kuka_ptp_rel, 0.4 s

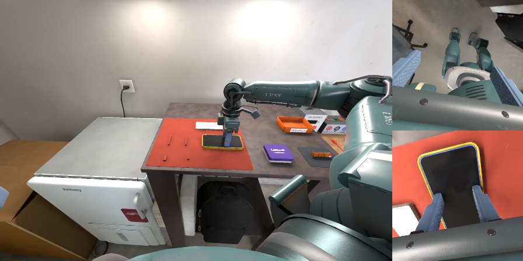R joints 110 73 -114 107 -86 83 -24, 417 -370 23, 1 0 -100, -84 54 0, 47. L joints 146 44 -95 121 -38 98 -101, 249 145 278, 0 0 -100, 0 -100 0, 110. Torso joints 480. Base. Head -30 38. Camera 103 -43 400, 68 -40 -61, -51 -86 0

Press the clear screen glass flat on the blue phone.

R: PTP_REL {A1 4.27, A2 0.08, A3 -1.50, A4 0.56, A5 1.74, A6 2.07, A7 0.13}
L: PTP_REL {A1 0.21, A2 0.31, A3 0.14, A4 0.23, A5 0.18, A6 0.10, A7 0.07}
